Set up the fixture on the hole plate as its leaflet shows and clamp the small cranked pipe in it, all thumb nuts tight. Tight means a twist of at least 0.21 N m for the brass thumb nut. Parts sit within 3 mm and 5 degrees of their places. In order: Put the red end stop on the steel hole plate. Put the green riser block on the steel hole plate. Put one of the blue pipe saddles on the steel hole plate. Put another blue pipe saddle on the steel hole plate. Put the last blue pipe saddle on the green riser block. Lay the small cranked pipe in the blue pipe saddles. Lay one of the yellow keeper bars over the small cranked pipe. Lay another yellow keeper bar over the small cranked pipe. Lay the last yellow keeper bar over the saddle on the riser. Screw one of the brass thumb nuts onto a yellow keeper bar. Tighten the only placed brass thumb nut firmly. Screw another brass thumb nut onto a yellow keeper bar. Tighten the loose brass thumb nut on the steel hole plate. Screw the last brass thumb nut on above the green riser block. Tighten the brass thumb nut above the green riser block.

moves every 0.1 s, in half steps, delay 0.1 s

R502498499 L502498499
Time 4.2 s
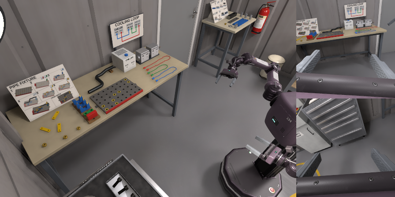C544 R645726528447550431439533572110e757718571 L645718397436509577577521561110e732771333

R502496499
R502492499e498492501 L502492499e500494500
R503484498e500484500 L504484500e501486502
R504478500e500478500 L504478500e501478502
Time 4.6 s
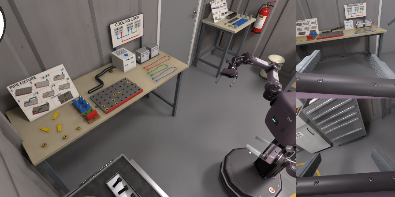C544 R645725528447550431439533572110e757718571 L644717397436509577577520561110e732770333

R503472501e500472500 L502472499e500472500
R502464499e498464501 L502464499e500464500
R502458499e498458501 L502458499e500458500
R502452499e498456501 L503452501e499454498
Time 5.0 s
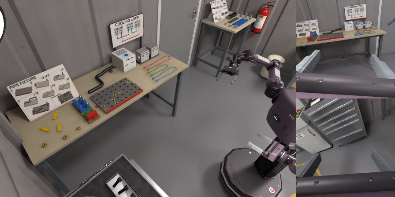C544 R645718528447550431439533572110e757711571 L644710397436509577577520561110e732764333

R503446498e497456502 L504448500e495452496
R503448498e497456502 L503448498e495452496
R502452499e497456502 L502452499e498454497
R502456499e498458501 L502458499e500458500
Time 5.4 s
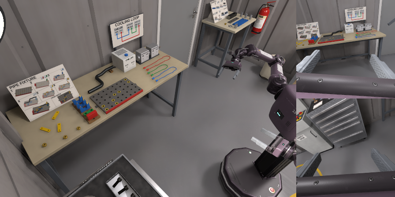C544 R645705528447550431439533572110e757699571 L645698397436509577577520561110e731751332

R503458501e498460501 L502458499e500460500
R503458501e498460501 L502458499e500460500
R502460499e500458500 L504460500e501462502
R502460499e500458500 L504460500e500460500
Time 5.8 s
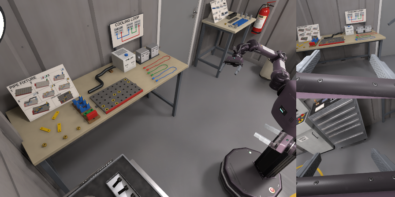C544 R645696528447550431439533572110e757690571 L645689397436509577577520561110e731742332

R503460498e498462501 L502460499e500460500
R503458498e498460501 L502458499e500458500
R502456499e498458501 L503456498e500458500
R503458501e498458501 L503458498e500460500
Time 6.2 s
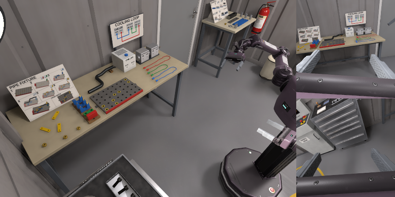C544 R645688528447550431439533572110e757683571 L644680397436509577577520561110e731735332

R503460501e498460501 L502460499e500460500
R502458499e498460501 L503458501e499458498
R503456498e498460501 L503458501e499460498
R503460498e498460501 L503460498e500462500
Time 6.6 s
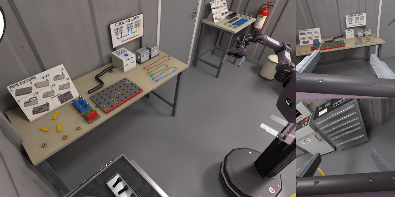C544 R645678528447550431439534572110e757672571 L644670397436509577577520561110e731723332

R502462499e498460501 L503462498e501462502
R503458501e498460501 L503460498e500460500
R504458500e498460501 L503458501e500460500
R503458498e498458501 L503458501e500460500
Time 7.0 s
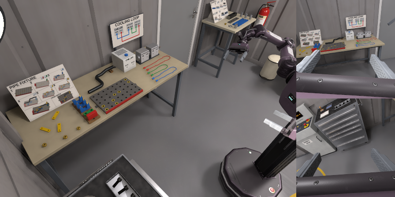C544 R645669528447550431439533572110e757663571 L644661397436509577577520561110e731714332

R502458499e498458501 L503458498e500460500
R502462499e498460501 L503462498e501462502
R503458498e498460501 L502458499e500460500
R503456498e498458501 L502458499e500458500
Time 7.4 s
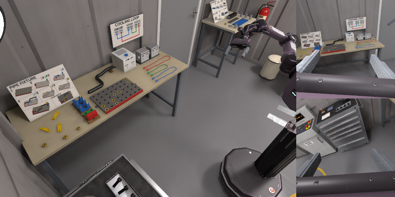C544 R645661528447550431439533572110e757656571 L644654397436509577577520561110e731708332

R504456500e498458501 L503458498e500458500
R503458501e498458501 L504458500e500460500
R502460499e498458501 L504458500e500460500
R503458498e498458501 L502456499e499458498
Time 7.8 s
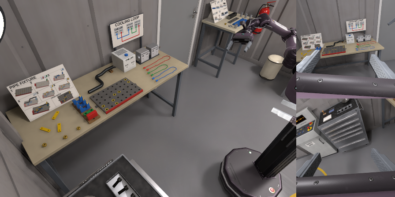C544 R645651528447550431439533572110e757644571 L645643397436509577577520561110e731696332

R503456498e498458501 L502456499e499458498
R502458499e498460501 L503460498e500460500
R503462501e498462501 L504464500e501464502
R504468500e500462500 L504468500e503468505
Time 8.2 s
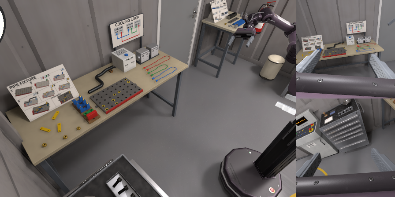C544 R645642528447550431439533572110e757635571 L644634397436509577577520561110e731687332

R503476498e502466499 L503476498e506474506
R503482498e500478500 L503484498e504482502
R504490500e498490501 L502490499e500490500
R503494501 L502494499
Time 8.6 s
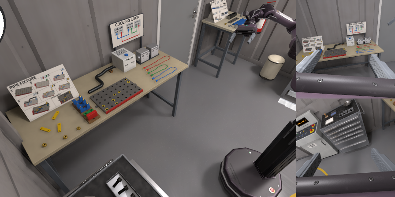C544 R645638528447550431439533572110e757630571 L645631397436509577577520561110e732683333

hold
hold
R503498498
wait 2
B502501498
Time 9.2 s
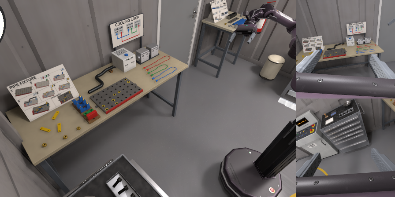C544 R645638528447550431439533572110e757630571 L644630397436509577577520561110e732683333

B506502496
B509504494
B512505492
B515506490
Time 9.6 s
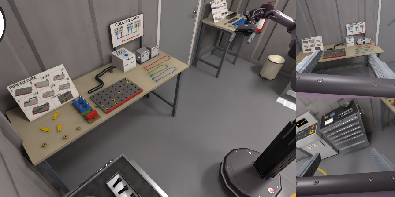C544 R644638529446550432440533573110e756630569 L641630397437509577577521560110e727683332

B518507488
B521508486
B523509484
B526510482
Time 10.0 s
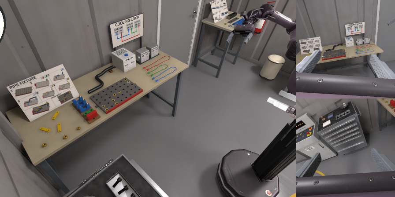C544 R639638528443550434443533575110e752630564 L631630397441509580580520557110e713683328

B529511480
B532513478
B534514476
B536514475
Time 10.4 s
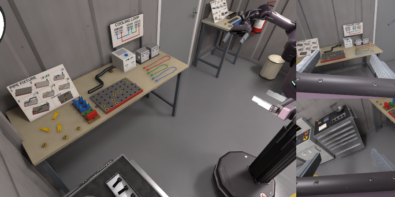C544 R632638529439550438448533578110e747630556 L615630399446509584583521551110e692683324

B539515474
B542516472
B544517470
B546517468
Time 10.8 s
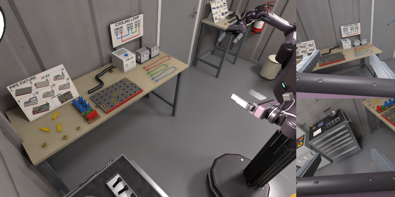C544 R622638529434550444455533583110e739630547 L595630401453509588587521544110e663683320

B547518467
B549519466
B551519465
B553519464
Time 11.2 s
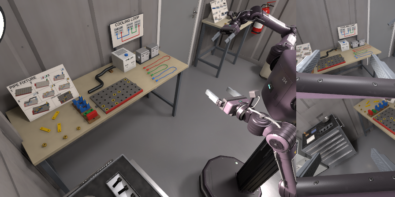C544 R610638532429550451463533587110e729630537 L570630407463509592591520535110e629683320

B554520463
B555521462
B557521462
B558522461
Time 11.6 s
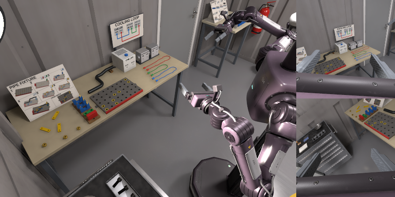C544 R597638536423550459474533591110e715630528 L543630417474509596595520524110e591683323

B558522460
B559522459
L504498500 B560522460
B560522460
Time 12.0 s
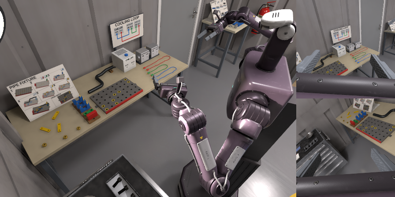C544 R584638542419550470486533593110e700630519 L515630431486509599597520512110e551683332

B560522459
B560522459
B560522459
B559522459
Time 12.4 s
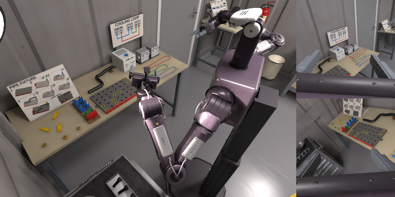C544 R572638550416550480497533594110e684630512 L489630449499509600598520499110e512683346

B559522459
B559522460
B558521461
B557521461
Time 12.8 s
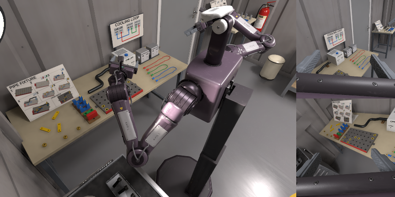C544 R561638559414550491509533594110e667630508 L466630469511509599597520487110e476683364

B556521461
B555521462
B554520464
B552519465
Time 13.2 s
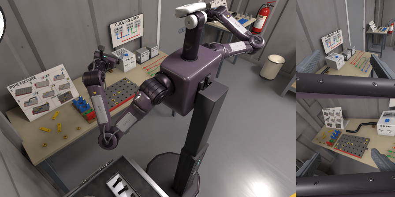C544 R553638568413550500519533592110e655630505 L449630489522509597595520477110e452683380

B550519466
B548519467
B547518468
B544517469
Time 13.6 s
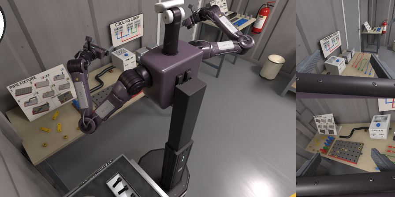C544 R544638580414550510530533589110e637630505 L431630513533509594592520465110e419683408

B542516470
B541515472
B539514474
B535514476
